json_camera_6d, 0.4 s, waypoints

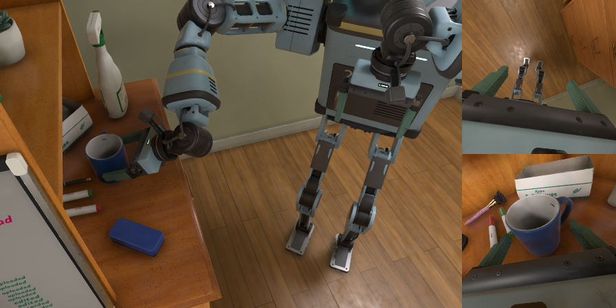R -272 8 882, -91 19 38, 13 -73 67, 110. L 276 -63 730, 0 68 73, -91 -30 28, 110. Camera 706, -1 -68 -73
{"right": {"position": [-0.272, 0.008, 0.882], "rotation": [-0.403, -0.656, -0.638, 0.132, -0.732, 0.669], "gripper": 0.110}, "left": {"position": [0.276, -0.063, 0.730], "rotation": [-0.406, 0.673, -0.618, -0.914, -0.296, 0.279], "gripper": 0.110}}

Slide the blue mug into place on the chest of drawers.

{"right": {"position": [-0.295, 0.008, 0.885], "rotation": [-0.402, -0.656, -0.638, 0.129, -0.731, 0.670], "gripper": 0.110}, "left": {"position": [0.276, -0.063, 0.730], "rotation": [-0.406, 0.673, -0.618, -0.914, -0.296, 0.279], "gripper": 0.110}}
